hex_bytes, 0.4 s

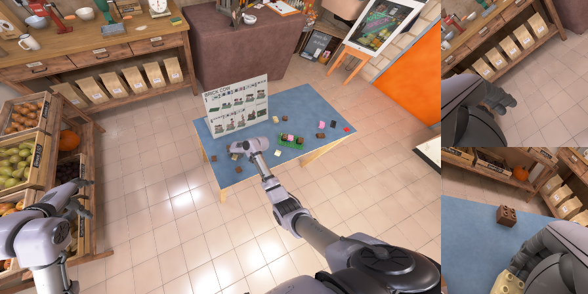R 87 824 372, 0 100 0, -94 0 33, 26, tips 15 25 124, 22 66 126, 5 66 125, -11 41 64, -27 38 58. L -457 535 80, 0 100 0, 39 0 -92, 96, tips 15 12 123, 26 -105 124, 5 -106 125, -16 -106 122, -40 -102 103. Base. Head -23 62. Camera 842, 0 88 47, 100 0 0

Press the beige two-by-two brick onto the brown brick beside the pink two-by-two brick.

78E77C6FD7FE7FF855E438038207E37F57CD7DF8007C67E97FF8037E07FF8007DB800800800800800800000800800800800800800800800800800800800800800800800800800800800
